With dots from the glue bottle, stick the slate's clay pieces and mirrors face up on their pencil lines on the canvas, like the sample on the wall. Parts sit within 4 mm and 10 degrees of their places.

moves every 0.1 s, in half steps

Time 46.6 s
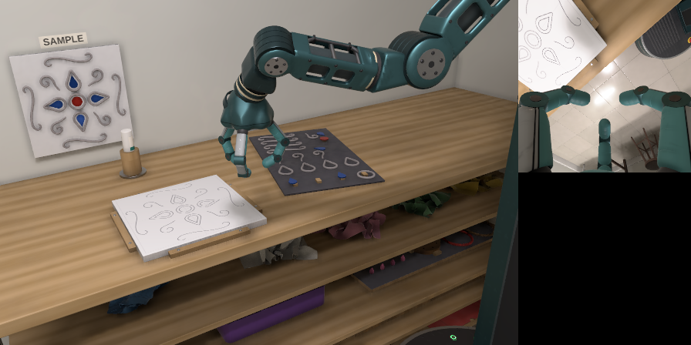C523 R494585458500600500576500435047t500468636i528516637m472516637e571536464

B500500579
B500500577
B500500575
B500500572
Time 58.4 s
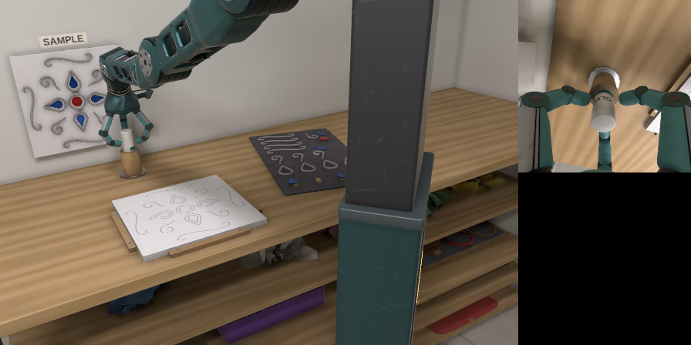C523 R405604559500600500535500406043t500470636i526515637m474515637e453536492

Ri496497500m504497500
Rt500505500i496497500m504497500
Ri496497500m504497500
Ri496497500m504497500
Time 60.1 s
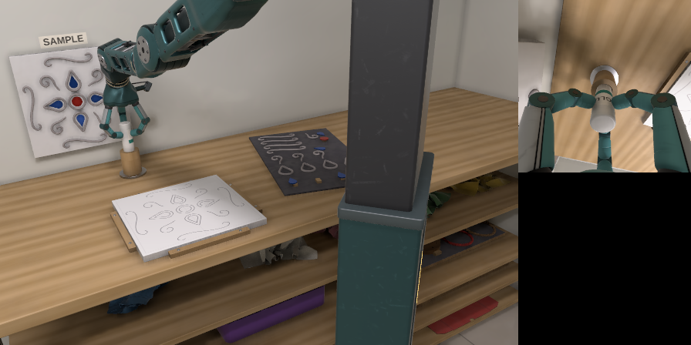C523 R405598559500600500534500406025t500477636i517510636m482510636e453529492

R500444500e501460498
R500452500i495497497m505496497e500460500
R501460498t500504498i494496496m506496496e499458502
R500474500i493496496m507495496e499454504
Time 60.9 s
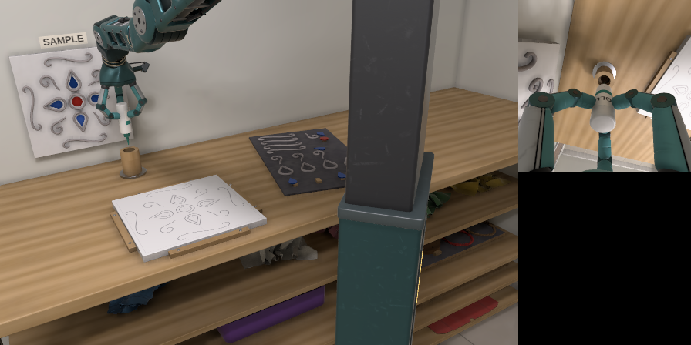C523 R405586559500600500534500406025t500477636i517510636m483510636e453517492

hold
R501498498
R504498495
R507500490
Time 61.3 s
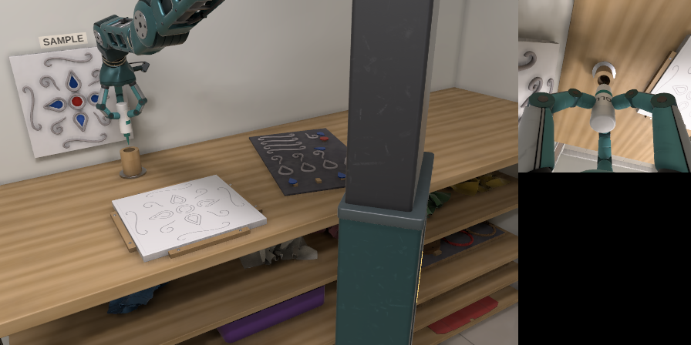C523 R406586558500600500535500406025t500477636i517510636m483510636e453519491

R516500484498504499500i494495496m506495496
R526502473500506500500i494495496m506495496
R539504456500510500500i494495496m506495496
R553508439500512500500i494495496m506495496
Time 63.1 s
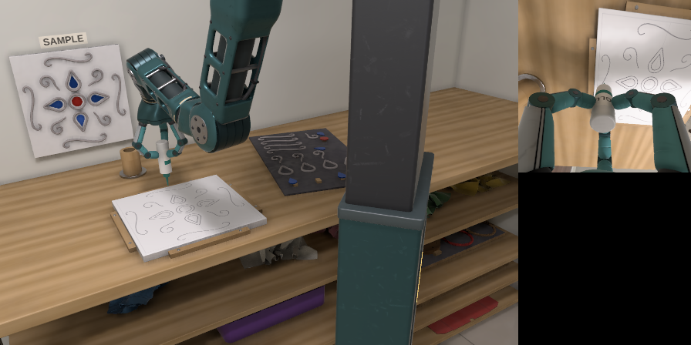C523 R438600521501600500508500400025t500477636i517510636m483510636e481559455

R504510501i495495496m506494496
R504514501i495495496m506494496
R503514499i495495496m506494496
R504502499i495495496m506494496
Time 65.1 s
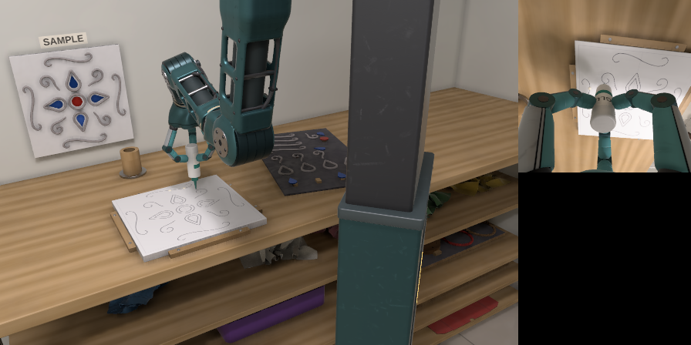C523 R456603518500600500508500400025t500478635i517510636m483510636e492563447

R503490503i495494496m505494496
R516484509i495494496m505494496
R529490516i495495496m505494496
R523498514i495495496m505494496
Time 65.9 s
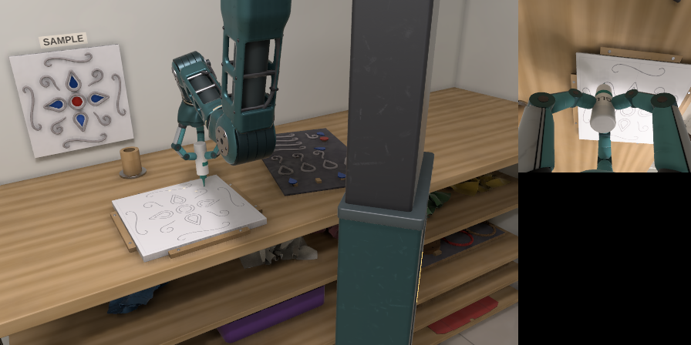C523 R461603521500600500508500400025t500478635i517510636m483510636e493563448

R500490494i495495497m505494496
R499486477i495495497m505494496
R499490458i495494496m505494496
R499498464i495494496m505494496
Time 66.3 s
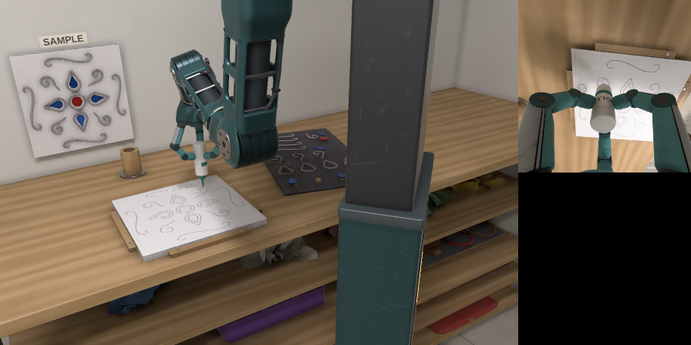C523 R460601517500600500508500400025t500478635i517510636m483510636e494564445

R500504481i495494496m505494496
R500508494i495494496m505493496
R500510500i495494496m505493496
R499508502i495494496m505493496
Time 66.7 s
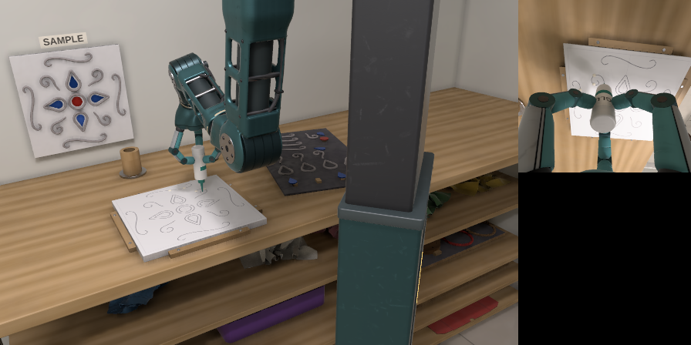C523 R460602514500600500508500400025t500478635i517510636m483510636e495564443

Ri495494496m505493496
Ri495494496m505493496
Ri495494496m505493496
Ri495494496m505493496
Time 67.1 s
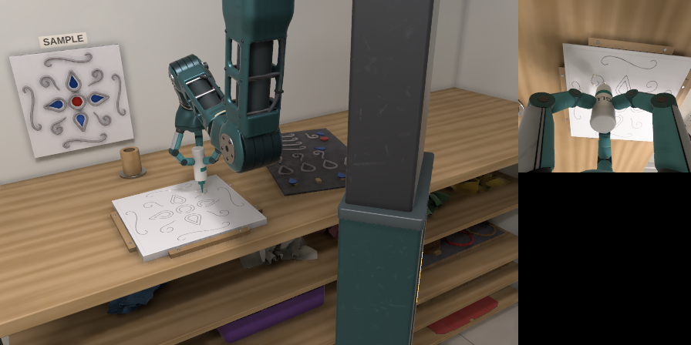C523 R460603514500600500508500400025t500478635i517510636m483510636e495564443

R498494499i495494496m505493496
R490490499i495494496m505493496
R451490495i495494496m505493496
R413494491i495494496m505493496
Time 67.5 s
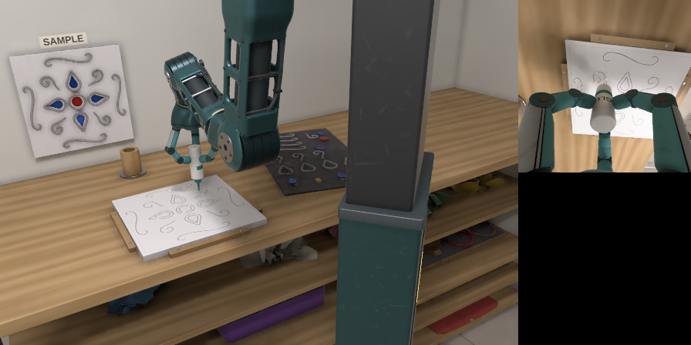C523 R456601514500600500508500400025t500478635i517510636m483510636e493564444

R423498492i495494496m505493496
R459504495i495494496m505493496
R488510498i495494496m505493496
R500512500i495494496m505493496
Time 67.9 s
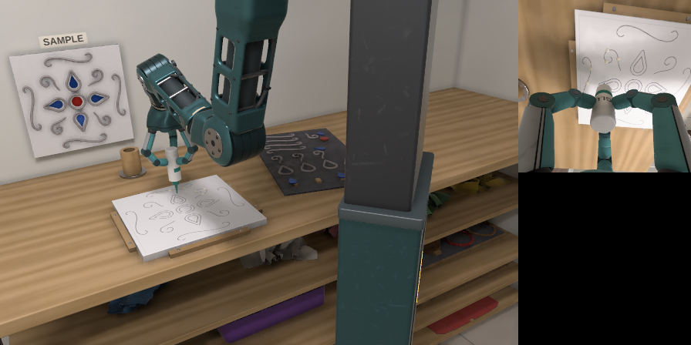C523 R445602513500600500508500400025t500478635i517510636m483510636e488563447

R503502499i495494496m505493496
R499490497i495494496m505493496
R489486490i495494496m505493496
R481492481i495494496m505493496
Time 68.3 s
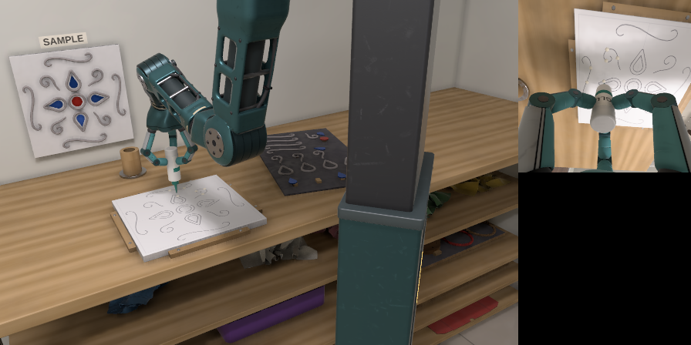C523 R444601512500600500508500400025t500478635i517510636m483510636e488563447

R484498484i496494496m505493496
R492504491i496494496m505493496
R499510497i496494496m505493496
R501514498i496494496m505493496
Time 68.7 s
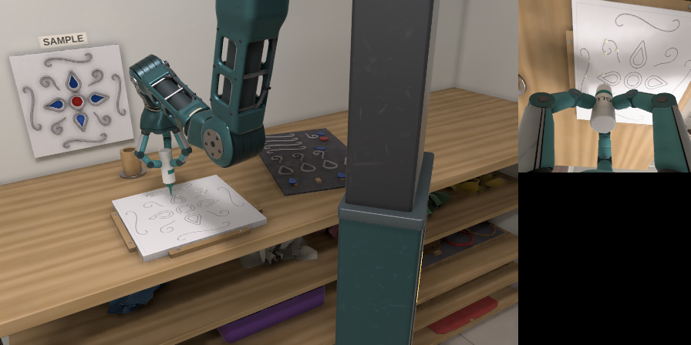C523 R442602509500600500508500400025t500478635i517510636m483510636e488563446

R501504498i496494496m505493496
R503490499i496494497m505493496
R515486492i496494497m505493496
R526490485i496494497m505493496
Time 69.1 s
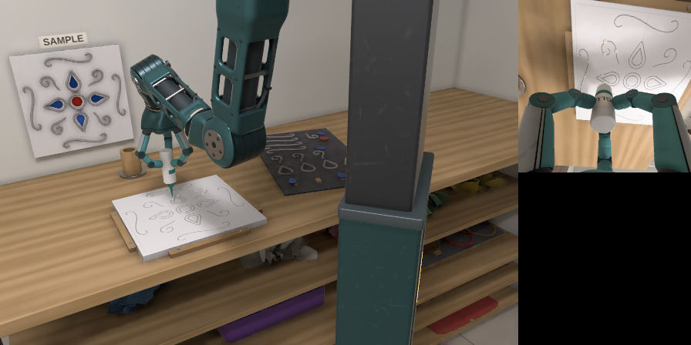C523 R443601509500600500508500400025t500478635i517510636m483510636e489563446

R523498486i496494497m505493496
R511504493i496494496m505493496
R503510499i496494496m505493496
R500514500i496494497m505493496
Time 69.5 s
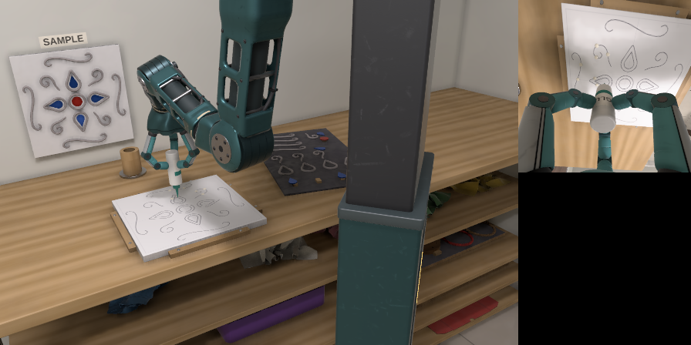C523 R446602507500600500508500400025t500478635i517510636m483510636e491564443

R500504500i496494497m505493496
R503488497i496494497m505493496
R512484489i496494497m505493496
R519492479i496494497m505493496
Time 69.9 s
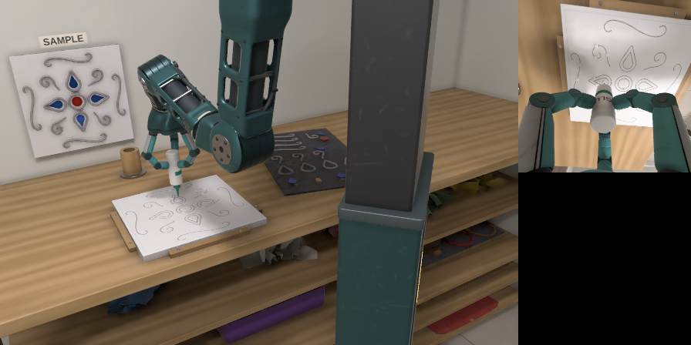C523 R447601506500600500508500400025t500478635i517510636m483510636e492564442

R516500482i496494497m505493496
R507504490i496494497m505493496
R503510497i496494497m505493496
R500514500i496494497m505493496
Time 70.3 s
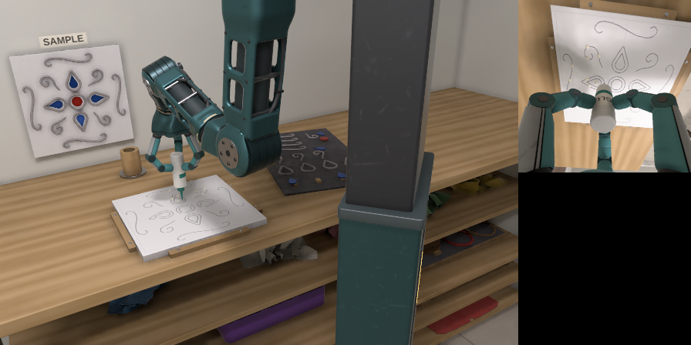C523 R450602503500600500508500400025t500478635i517510636m483510636e494564440

R500504500i496494497m505493496
R501488498i496494497m505493496
R501486490i496494497m505493496
R501492484i496494497m505493496
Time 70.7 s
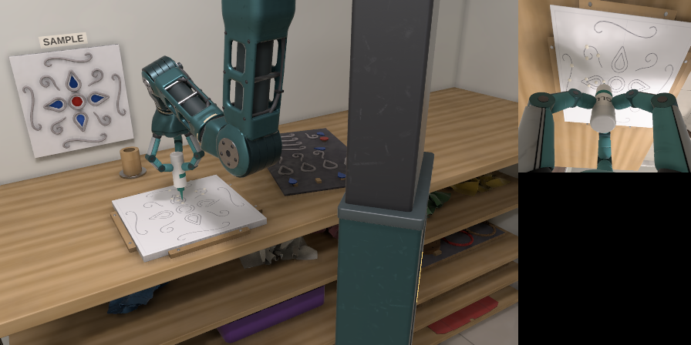C523 R450601502500600500508500400025t500478635i517510636m483510636e495564439

R502498486i496494497m505493496
R501504492i496494497m505493496
R501512496i496494497m505493496
R501514498i496494497m505493496
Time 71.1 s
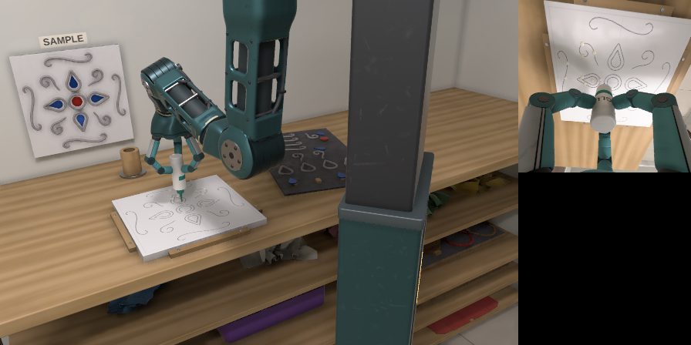C523 R450602500500600500508500400025t500478635i517510636m483510636e496565438

R500502500i496494497m505493496
R501488498i496494497m505493496
R509486486i496494497m505493496
R515492473i496494497m505493496
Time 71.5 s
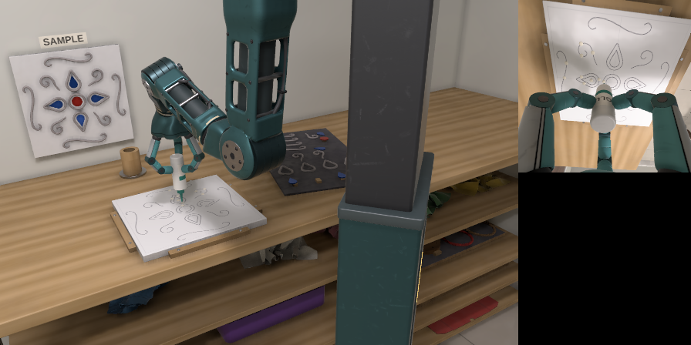C523 R451601499500600500508500400025t500478635i517510636m483510636e497565437

R514498477i496494497m505493496
R508504488i496494497m505493496
R501510496i496494497m505493496
R498514499i496494497m505493496
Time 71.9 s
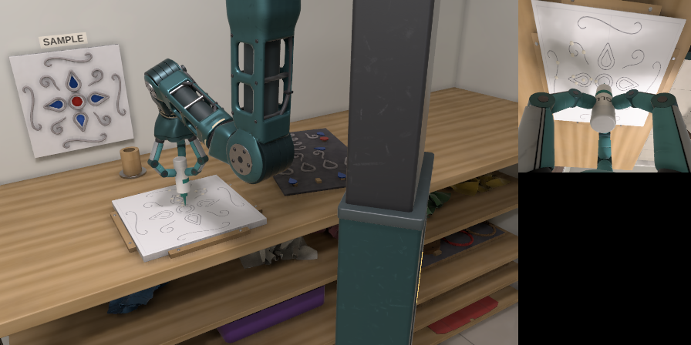C523 R453602496500600500508500400025t500478635i517510636m483510636e499565434

R498504499i496494496m505493496
R494490498i496494496m505493496
R476486490i496494497m505493496
R459490483i496494497m505493496
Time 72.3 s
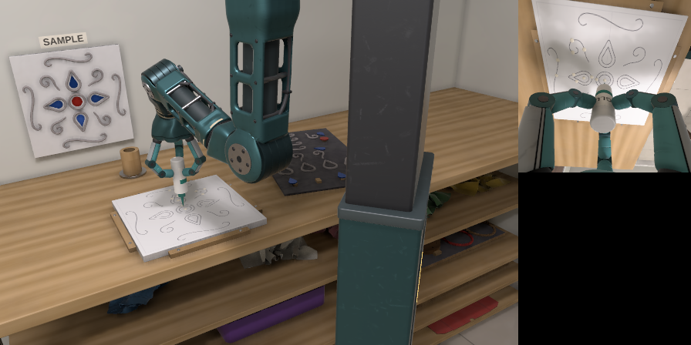C523 R450601495500600500508500400025t500478635i517510636m483510636e498565435

R463498486i496494497m505493496
R479504493i496494497m505493496
R494508498i496494497m505493496
R500508500i496494497m505493496
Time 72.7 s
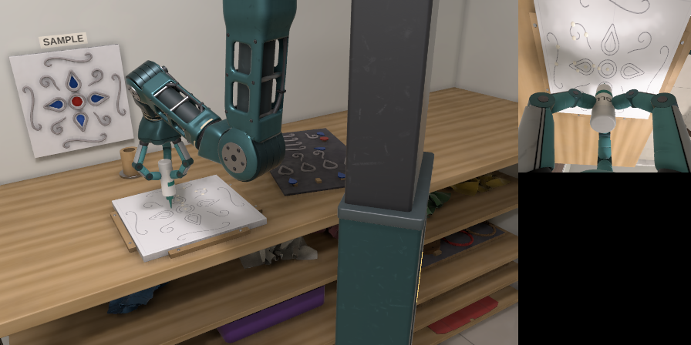C523 R445602493500600500508500400025t500478635i517510636m483510636e496565437

R502506501i496494497m505493496
Ri496494497m505493496
Ri496494497m505493496
Ri496494497m505493496
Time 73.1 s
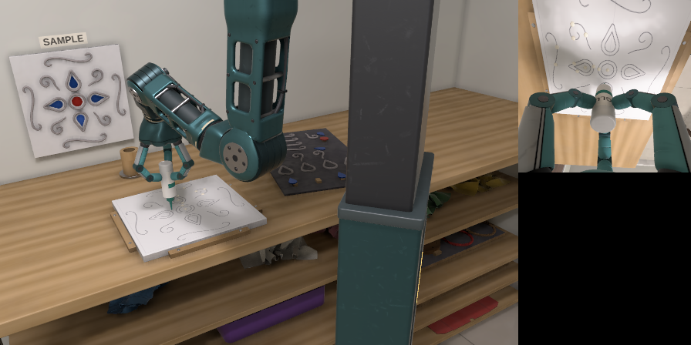C523 R445603493500600500508500400025t500478635i517510636m483510636e496565436

Ri496493497m505493496
R501494498i496493497m505493496
R505490497i496493497m505493496
R516490497i496493496m505493496
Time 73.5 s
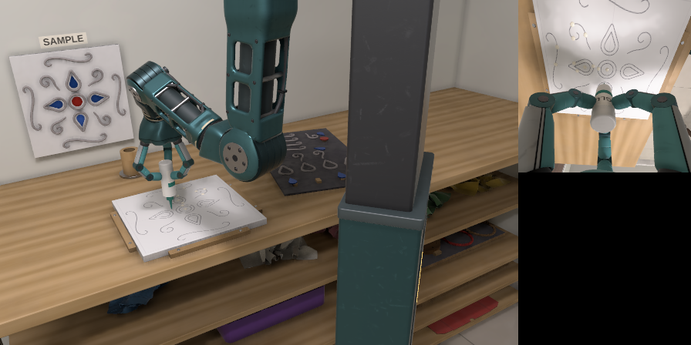C523 R445602493500600500508500400025t500478635i517510636m483510636e496565436

R528494492i496493496m505493496
R523500493i496493496m505493496
R511504497i496493496m505493496
R503510499i496493496m505493496
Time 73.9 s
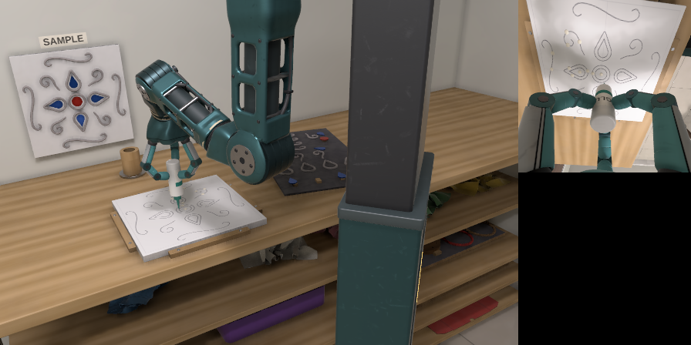C523 R450601491500600500508500400025t500478635i517510636m483510636e499565434

R500512500i496493497m505493496
R501502498i496494497m505493496
R505490497i496494497m505493496
R518486491i496493496m505493496
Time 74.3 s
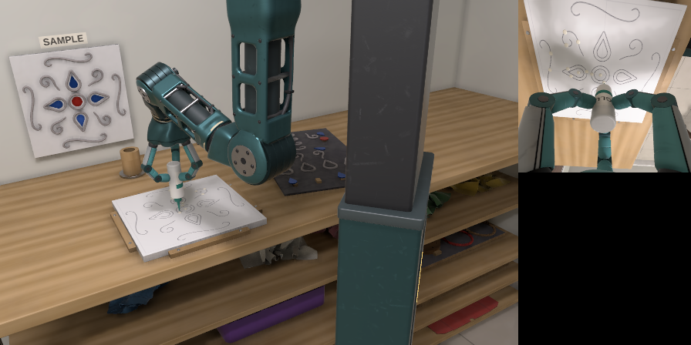C523 R450602491500600500508500400025t500478635i517510636m483510636e500565433

R533492483i496493496m505493496
R528500484i496493496m505493496
R513504492i496493496m505493496
R503510499i496493497m505493496
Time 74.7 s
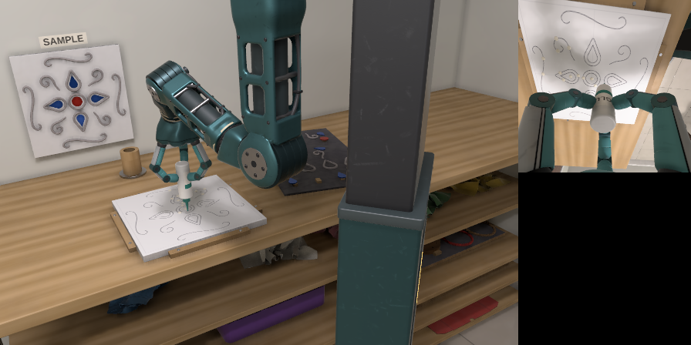C523 R455601488500600500508500400025t500478635i517510636m483510636e504565430

R500514500i496493497m505493496
R499502502i496493497m505493496
R503488505i496493496m505493496
R509486524i496493496m505493496
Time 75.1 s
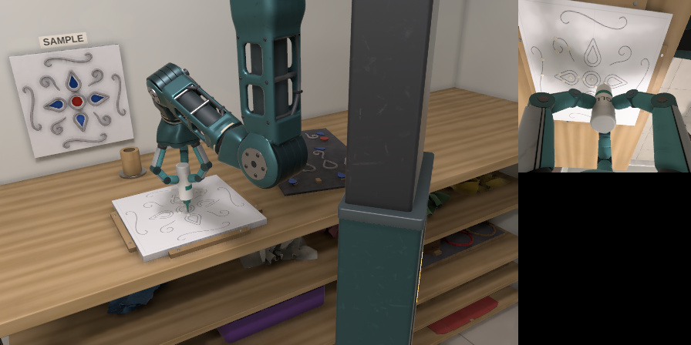C523 R456602489500600500508500400025t500478635i517510636m483510636e504565430

R514492542i496493496m505493496
R511498537i496493496m505493496
R504504520i496493496m505493496
R500510506i496493497m505493496
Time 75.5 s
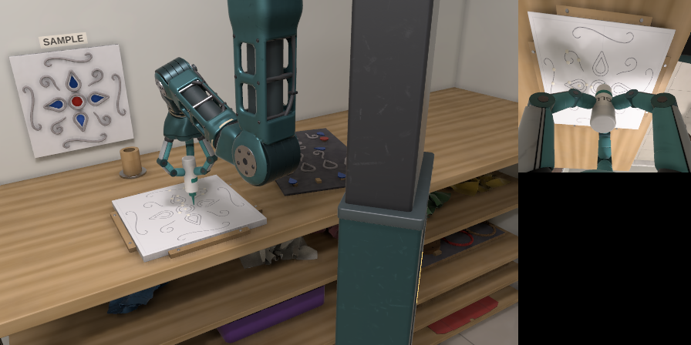C523 R458601496500600500508500400025t500478635i517510636m483510636e502565432

R500514500i496493497m505493496
R503504499i496493497m505493496
R502488501i496493496m505493496
R507486511i496493496m505493496
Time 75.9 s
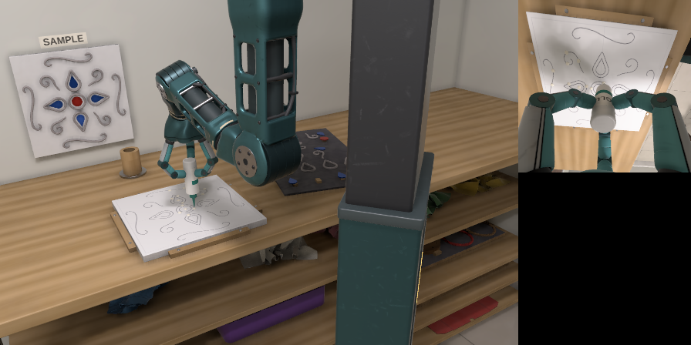C523 R458602496500600500508500400025t500478635i517510636m483510636e502565432

R513492519i496493496m505493496
R512498516i496493496m505493496
R504504506i496493496m505493496
R502510501i496493496m505493496
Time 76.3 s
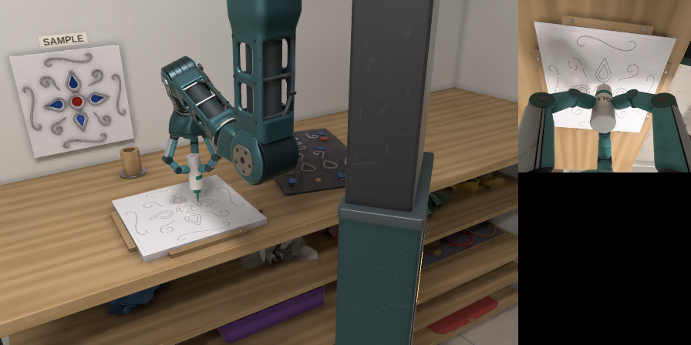C523 R460601499500600500508500400025t500478635i517510636m483510636e501565433

R502514501i496493497m505493496
R502504501i496493497m505493496
R501488503i496493497m505493496
R511486512i496493496m505493496
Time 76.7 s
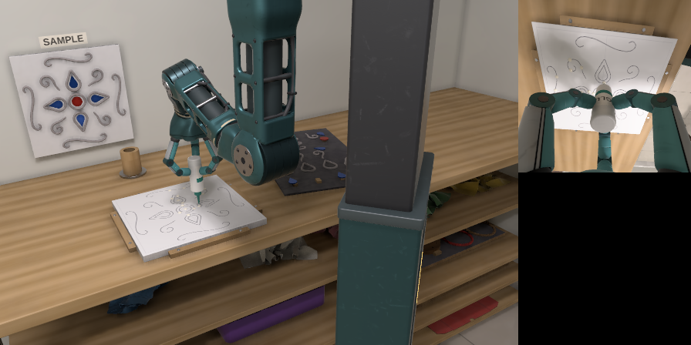C523 R460602499500600500508500400025t500478635i517510636m483510636e501565433

R521492519i496493496m505493496
R518498516i496493496m505493496
R508504509i496493496m505493496
R503510503i496493496m505493496
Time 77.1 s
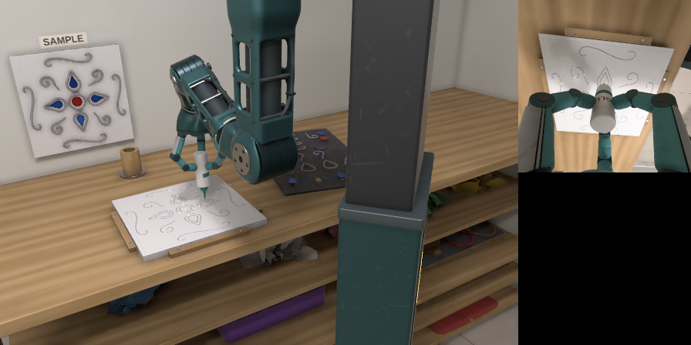C523 R464601502500600500508500400025t500478635i517510636m483510636e501565433

R500514500i496493496m505493496
R501504498i496493497m505493496
R504488499i496493497m505493496
R520486504i496493497m505493496
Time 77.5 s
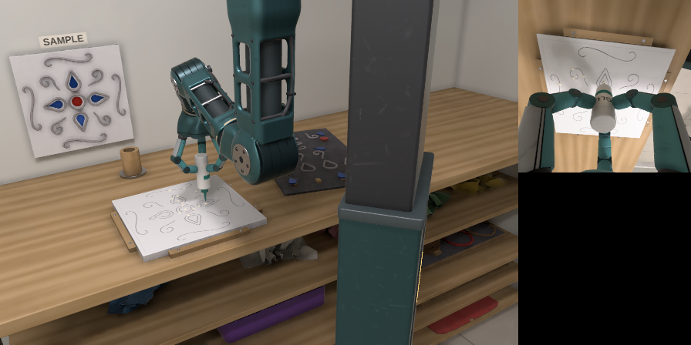C523 R464602502500600500508500400025t500478635i517510636m483510636e501565433

R534492507i496493496m505493496
R530500505i496493496m505493496
R516504503i496493496m505493496
R506510502i496493496m505493496
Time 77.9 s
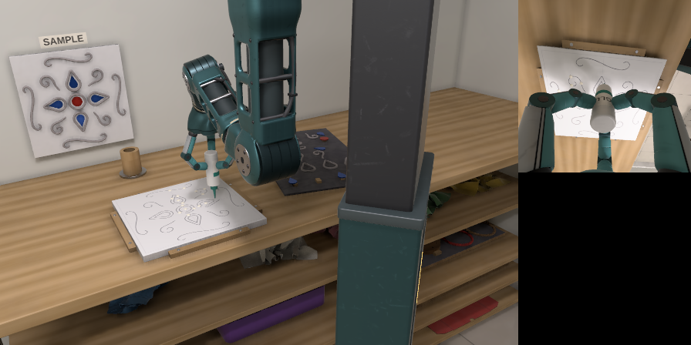C523 R470601503500600500508500400025t500478635i517510636m483510636e502565431

R500512500i496493496m505493496
R497502501i496493496m505493496
R497490501i496493497m505493496
R491486510i496493497m505493496
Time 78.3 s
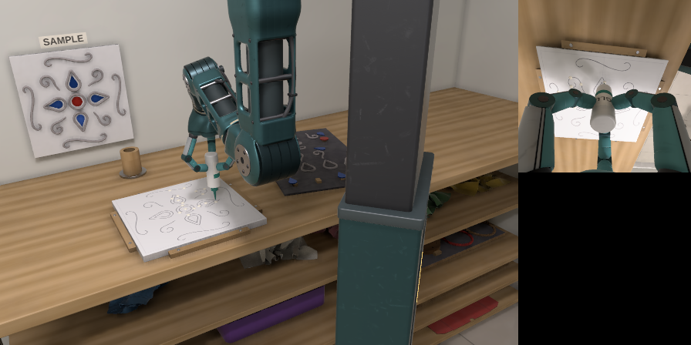C523 R469602503500600500508500400025t500478635i517510636m483510636e502565431

R481490519i496493497m505493496
R482498517i496493496m505493496
R491506508i496493496m505493496
R497508501i496493496m505493496
